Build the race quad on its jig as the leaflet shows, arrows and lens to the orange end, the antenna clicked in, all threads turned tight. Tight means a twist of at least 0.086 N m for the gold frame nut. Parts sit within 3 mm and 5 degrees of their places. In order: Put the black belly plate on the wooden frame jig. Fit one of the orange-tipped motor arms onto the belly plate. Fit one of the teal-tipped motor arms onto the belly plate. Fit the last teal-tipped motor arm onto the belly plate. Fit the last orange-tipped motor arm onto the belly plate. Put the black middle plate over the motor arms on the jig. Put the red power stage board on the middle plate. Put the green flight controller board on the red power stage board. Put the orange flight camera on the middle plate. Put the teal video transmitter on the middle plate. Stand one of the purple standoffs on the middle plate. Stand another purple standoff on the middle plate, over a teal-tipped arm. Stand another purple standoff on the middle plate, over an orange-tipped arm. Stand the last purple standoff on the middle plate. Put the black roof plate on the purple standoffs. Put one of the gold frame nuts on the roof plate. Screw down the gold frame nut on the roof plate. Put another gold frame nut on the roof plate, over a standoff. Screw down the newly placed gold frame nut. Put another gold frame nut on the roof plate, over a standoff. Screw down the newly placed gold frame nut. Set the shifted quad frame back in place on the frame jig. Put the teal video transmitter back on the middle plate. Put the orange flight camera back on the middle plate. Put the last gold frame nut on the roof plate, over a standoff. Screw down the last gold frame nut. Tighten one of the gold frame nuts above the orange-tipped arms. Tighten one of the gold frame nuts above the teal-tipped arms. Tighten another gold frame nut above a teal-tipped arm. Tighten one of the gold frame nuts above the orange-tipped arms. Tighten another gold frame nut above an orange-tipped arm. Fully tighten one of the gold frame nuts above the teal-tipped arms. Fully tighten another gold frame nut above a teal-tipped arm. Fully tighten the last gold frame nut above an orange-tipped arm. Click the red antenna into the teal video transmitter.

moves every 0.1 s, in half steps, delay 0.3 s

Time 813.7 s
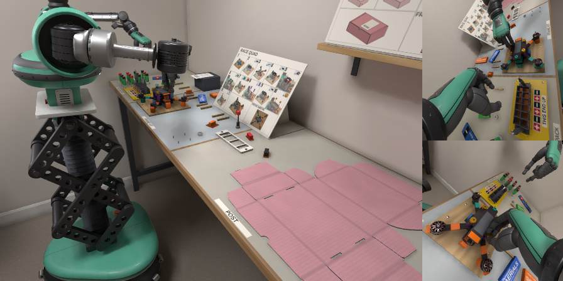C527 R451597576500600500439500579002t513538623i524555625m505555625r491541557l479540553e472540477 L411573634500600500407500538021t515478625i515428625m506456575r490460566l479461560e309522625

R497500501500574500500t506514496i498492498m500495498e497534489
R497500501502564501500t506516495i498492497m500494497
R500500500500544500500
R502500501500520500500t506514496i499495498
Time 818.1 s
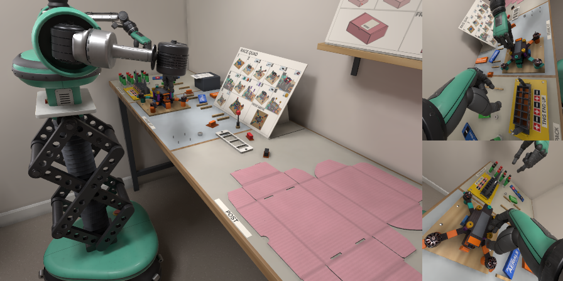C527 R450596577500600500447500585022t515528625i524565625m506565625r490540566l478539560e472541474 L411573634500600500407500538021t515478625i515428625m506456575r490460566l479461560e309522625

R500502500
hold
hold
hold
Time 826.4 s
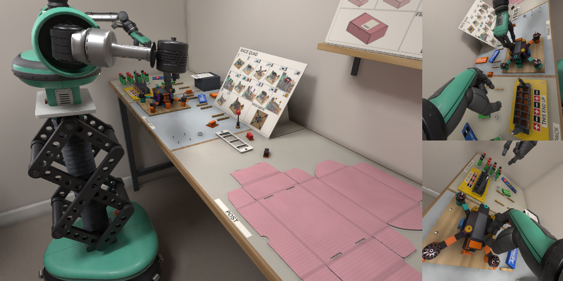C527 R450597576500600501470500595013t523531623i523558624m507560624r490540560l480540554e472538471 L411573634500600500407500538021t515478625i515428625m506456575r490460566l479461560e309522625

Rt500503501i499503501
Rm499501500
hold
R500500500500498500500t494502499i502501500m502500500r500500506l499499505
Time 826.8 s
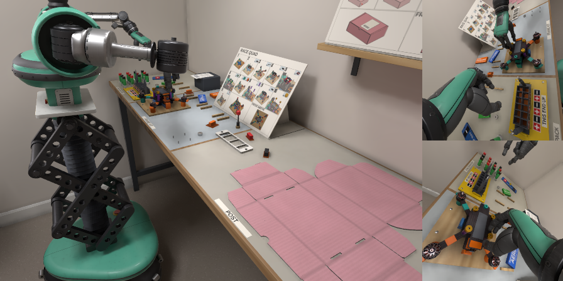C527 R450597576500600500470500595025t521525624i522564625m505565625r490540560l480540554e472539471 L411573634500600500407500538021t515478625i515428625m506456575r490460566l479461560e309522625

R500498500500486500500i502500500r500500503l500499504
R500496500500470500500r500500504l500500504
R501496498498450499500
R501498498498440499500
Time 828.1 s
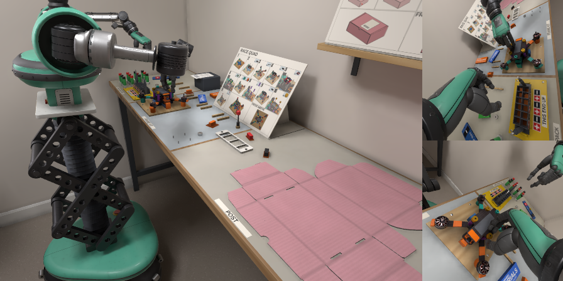C527 R450596576500600500426500567023t515528624i523566625m506566625r490540566l479539559e471542479 L411573634500600500407500538021t515478625i515428625m506456575r490460566l479461560e309522625

Rt500504500i500495500m500495500
R500500500500502500500i500495500
R500500500500518500500t501506499i500498499m500498499
R500502500500540500500t501513496i499495498m499494497r500500498l500500498
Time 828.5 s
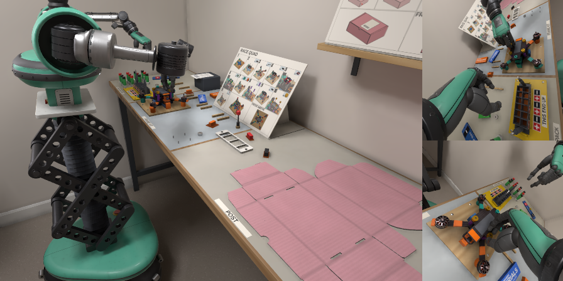C527 R450597576500600500426500567012t515534624i524561625m506560625r490540566l479539559e471542479 L411573634500600500407500538021t515478625i515428625m506456575r490460566l479461560e309522625

R498502499500562500500t502518493i498492497m499491496r500500497
R498500499500578500500l501500497
R496500498500584500500i498491497m500494498r500500497e506478471
R496500500500584500500t504512496i499491497r500500497l501500497e498516483
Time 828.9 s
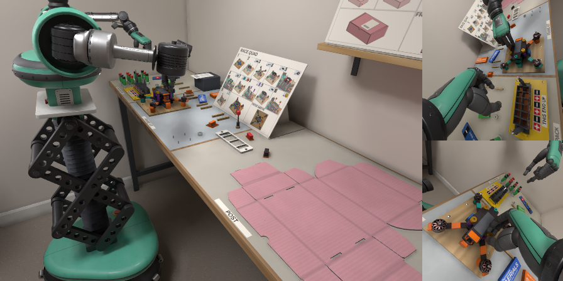C527 R451597576500600500436500577005t515537624i524557625m506557625r490540565l479539559e471541476 L411574634500600500407500538021t515478625i515428625m506456575r490460566l479461560e309522625

R495500502503576499500t505512496i499492497e493538496
R496500503503562499500r500500497l500500498
R498500504500540500500t506507498i498494498l500500498
Rt506503500i498495499m500501501r499501497
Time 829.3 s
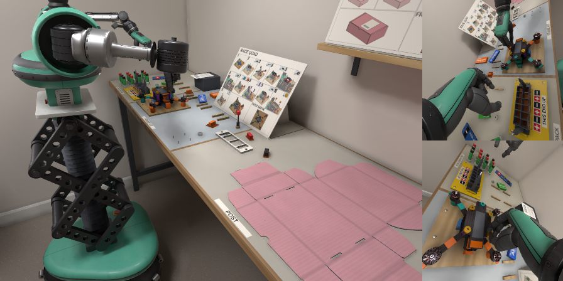C527 R451597576500600499490501600000t511543622i524557625m506549622r491540561l480539556e472539470 L411573634500600500407500538021t515478625i515428625m506456575r490460566l479461560e309522625

Rt506500501i498496499m500502501l500501498
Rt506499501i499497499m500502501l500501499
R496506500t506498501r500501500l500501500
Rt506497501i500498499m500503501r500501501
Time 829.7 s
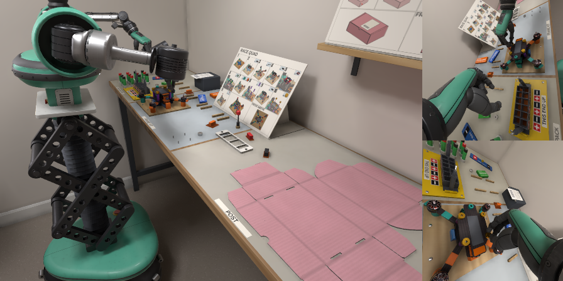C527 R451596576500600500521500598000t510544621i524557625m506551623r490540558l479539553e472543471 L411573634500600500407500538021t515478625i515428625m506456575r490460566l479461560e309522625

Rt505492502i500502500m501507501r500500502l501499502
Rt505488503i500506500m501510501r500499506l500499505
Rt505487503i500506500m500509501r500499504l500499504
Rt506487503i500505500r500500503
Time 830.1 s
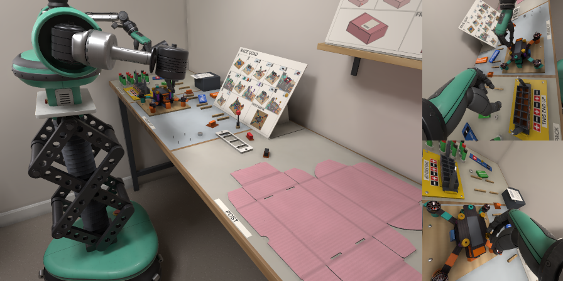C527 R451596576501600501521499598000t510543622i524557625m506554624r490541558l479540552e472543471 L411573634500600500407500538021t515478625i515428625m506456575r490460566l479461560e309522625

R496508498t506489502i500502500r500500502l500500502
Rt502496500m500501500r500500502
Rt499500500r500500503l501500502
Rt499502500l501500502
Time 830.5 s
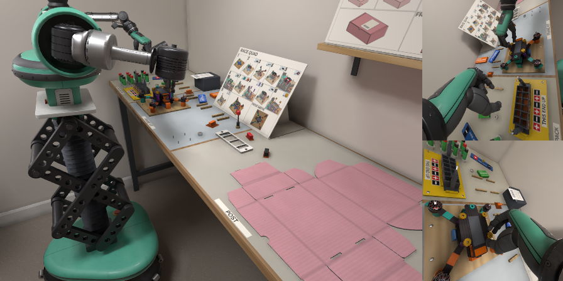C527 R450597576500600500521500598019t515529625i524564625m506564625r490540563l478539557e472543471 L410573634500600500407500538021t515478625i515428625m506456575r490460566l479461560e309522625

R500498500
R500496500
hold
hold
R501500498500498500500
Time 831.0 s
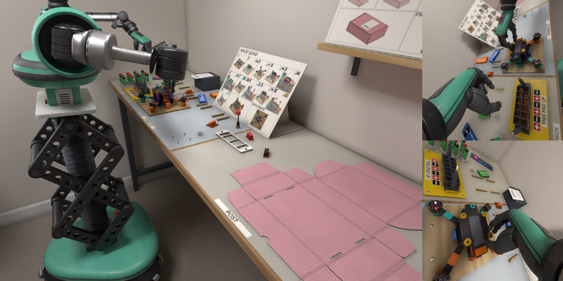C527 R450597576500600500521500598021t516528625i524564625m506564625r490540566l479539560e472543471 L411573634500600500407500538021t515478625i515428625m506456575r490460566l479461560e309522625

R501500498500480500500i500501500m500501500
R500500500500458500500
R500498500500436500500e505482496
R500498500500422500500
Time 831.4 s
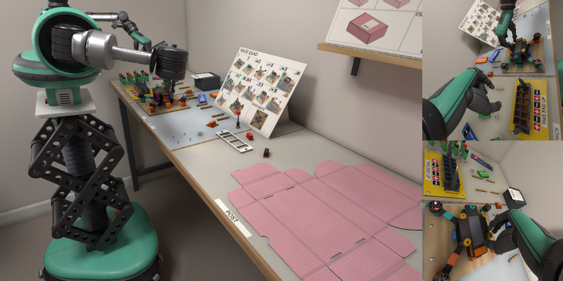C527 R450596576500600500521500598021t516529625i524564625m506564625r490540566l479539560e472543471 L411573634500600500407500538021t515478625i515428625m506456575r490460566l479461560e309522625

R503498499500414500500
R502498501502412501500
R500498500502420501500
R497498501500436500500
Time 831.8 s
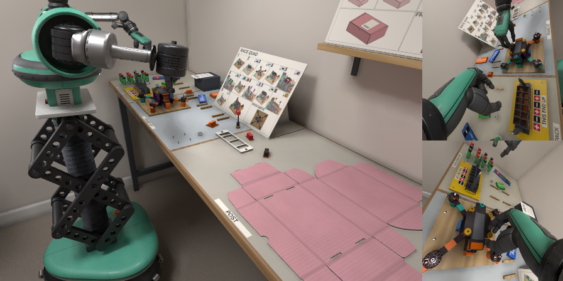C527 R450597576501600499478501598021t516529625i524565625m506565625r490540566l479539560e472541470 L411573634500600500407500538021t515478625i515428625m506456575r490460566l479461560e309522625

R497500501500460500500e493502530
R498502499500482500500
hold
hold
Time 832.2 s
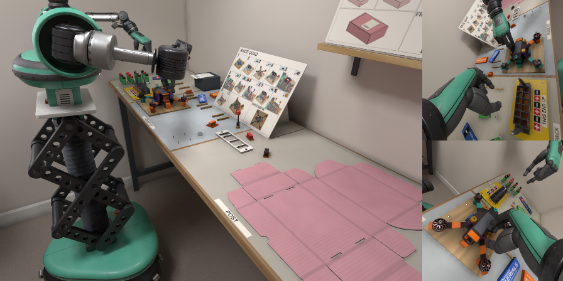C527 R451596576500600500429500570021t516529625i524565625m506565625r490540566l479539560e471544478 L411573634500600500407500538021t515478625i515428625m506456575r490460566l479461560e309522625

hold
hold
R500500500t499505500i500497500m500496500
R500502500t499507500i500495500m500495500
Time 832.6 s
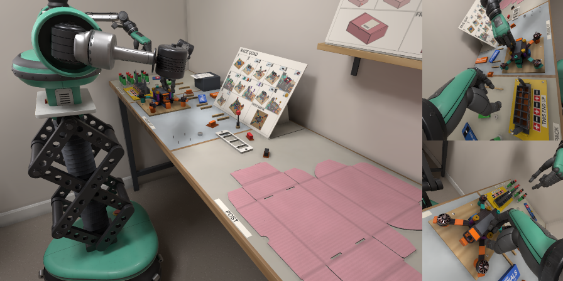C527 R450597576500600500424500564021t516529625i524565625m506565625r490540566l479539560e470544480 L411573634500600500407500538021t515478625i515428625m506456575r490460566l479461560e309522625

Ri500495500m500495500
R498502499t500505500i500494500m500495500
Rt501504499i500498500m500499500
R500502500500504500500t501510497i499496499m500496498r500500498l500500498
R500502500500520500500t501505498i499498499m500498499r499500500l500500499
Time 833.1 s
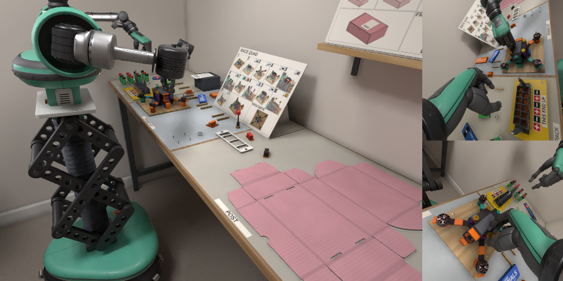C527 R450597576500600500424500565012t515534625i524562626m506561626r490540566l479539560e470544480 L411573634500600500407500538021t515478625i515428625m506456575r490460566l479461560e309522625

R500502500500540500500t501509497i499495498m500496498r500500499l500500499
R497500501500562500500t501514495i499493498m500494498r500500497l501500497
R499500502500580500500t502514495
R498500499502586501500t503512496i499495499m500495498r500500497
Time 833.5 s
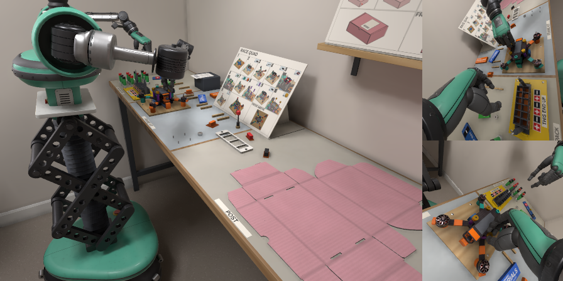C527 R450597576500600500428500569004t515538624i523558625m506557625r490540565l479539559e470544478 L411573634500600500407500538021t515478625i515428625m506456575r490460566l479461560e309522625

R498500499500586500500t505514496i498494498m499495498r500500497l500500498e501502480
R495500502500576500500t504511496i499495498l500500498
R494500503502560501500t504508497i499495498m500498499r500500497l500501498
R495500504502536501500t505505499i499496499m501501501r500501497l500501498
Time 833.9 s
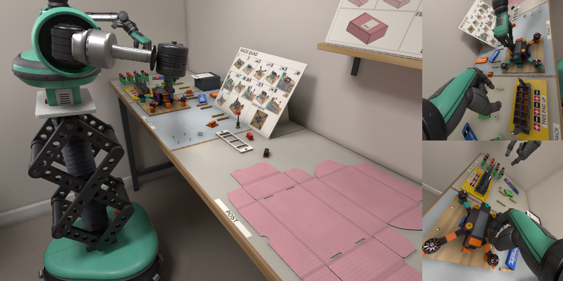C527 R451597576501600500473500596000t512541623i524556625m506555624r490540562l479539556e472541471 L411573634500600500407500538021t515478625i515428625m506456575r490460566l479461560e309522625

R496498503500516500500t506503500i499499500m501502501l500501498
Rt507502500m500503501r500501499
Rt507502500i499499499m500503501r500501500l500501500
Rt507502500i500498499r500501501
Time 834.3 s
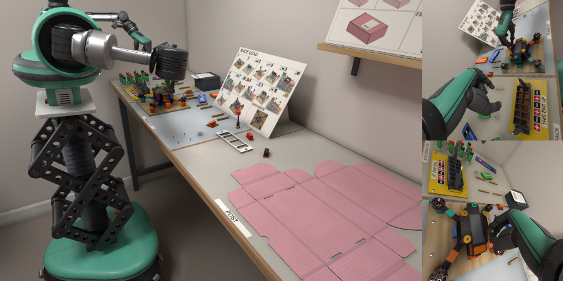C527 R451597576500600501516499599000t510542622i524556625m506552623r490540559l479540553e472543470 L411573634500600500407500538021t515478625i515428625m506456575r490460566l479461560e309522625

Rt503501500i500499500m500499500
Rt500501499i500499500r500499500l500499500
Rt500500499i499500500m500500499
Rt501500500i500501500m500501500
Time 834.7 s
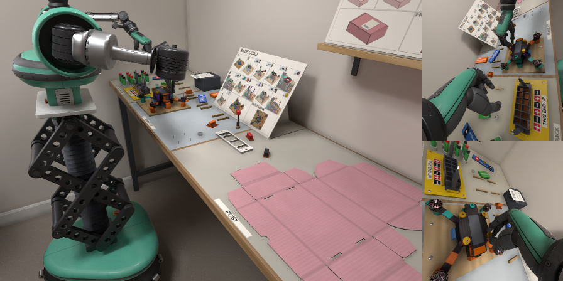C527 R451597576500600501519499598003t509539624i524559626m506555624r490542558l479541553e472543470 L411573634500600500407500538021t515478625i515428625m506456575r490460566l479461560e309522625

Rt502499500i500502499m500502499
Rt503497501i500504500m500504500
Rt506492501i500506500m500508501r500500503l500500502
Rt508492501i500503500m500509501r500500504
Rt507494500m500505501l500499505
Rt503498500r500500502
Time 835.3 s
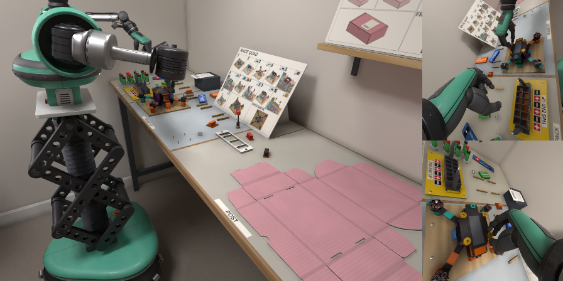C527 R450597576500600501518499598011t508535624i524562626m506558624r490541558l478540553e472543470 L411573634500600500407500538021t515478625i515428625m506456575r490460566l479461560e309522625

Rt500501500r500500502l501499504
R500498500m500499500r500500502
R500496500r500500502
Rr500500502
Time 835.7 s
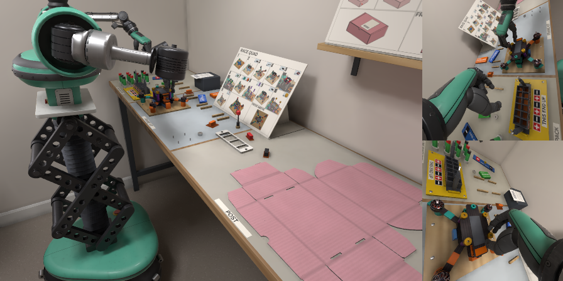C527 R450597576500600500518500598021t516528624i524564625m506565625r490541562l478539558e472543471 L411573634500600500407500538021t515478625i515428625m506456575r490460566l479461560e309522625

hold
hold
R500500500500480500500t500499500i500501500m500501500
R500500500500458500500
R501498498500436500500r500500501
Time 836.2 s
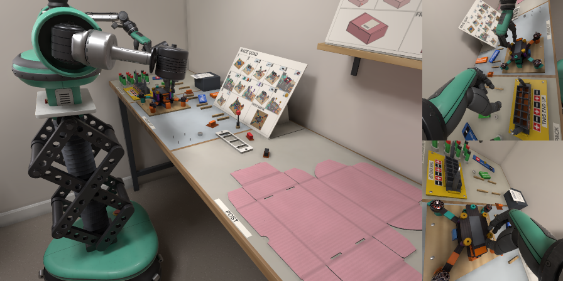C527 R450596576500600500518500598020t515529624i524564625m506564625r490541565l479539559e472543471 L411573634500600500407500538021t515478625i515428625m506456575r490460566l479461560e309522625

R501498498500420500500
R502498501500412500500
R499498502500410500500
R500498500502422501500
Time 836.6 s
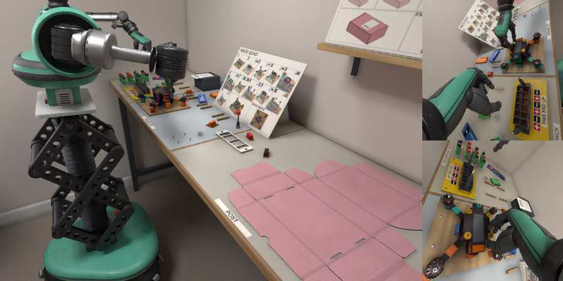C527 R450597576500600500490500600021t515529624i524565625m506565625r491541566l479539559e472542470 L411573634500600500407500538021t515478625i515428625m506456575r490460566l479461560e309522625

R498498499502442501500
R498500499500466500500
hold
R500502500
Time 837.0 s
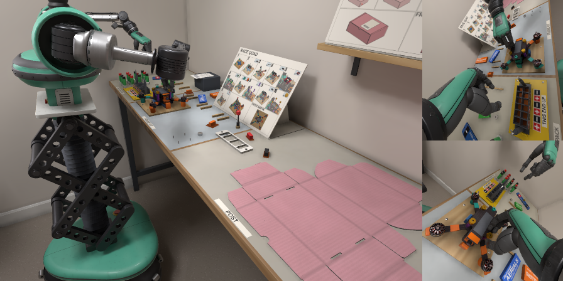C527 R450596576500600500434500575022t515529624i524565625m506565625r491541566l479539559e471545476 L411573634500600500407500538021t515478625i515428625m506456575r490460566l479461560e309522625

R500500500500500500500
R500500500
hold
Rt500502500i500498500m500499500
Rt500505500i500495500m500496500
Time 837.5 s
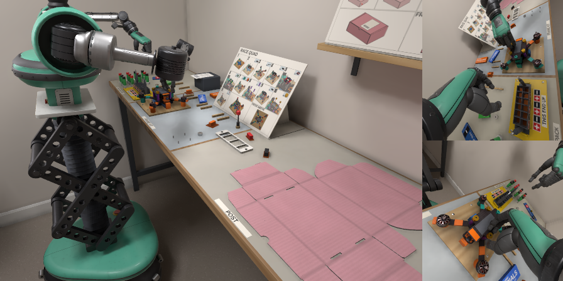C527 R450596576500600500424500565022t515529624i524565625m506565625r491541566l479539559e470546480 L411573634500600500407500538021t515478625i515428625m506456575r490460566l479461560e309522625

R500502500i500495500m500496500
Rt500504500i500494500m500496500
Rt500504500i500495500m500496500
Rt500503500i500498500m500498500
Rt500506499i499497499m500498500r499500499
